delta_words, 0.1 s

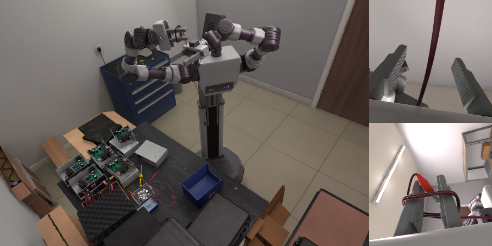R -21 380 907, 89 -18 -41, 16 98 -8, 21. L -73 491 898, -68 0 -74, 73 -12 -67, 75. Camera 2102, -6 68 73, 100 9 0

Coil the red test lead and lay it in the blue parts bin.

R right 1 near 1 tipaway 0 open 1 L right 1 near 1
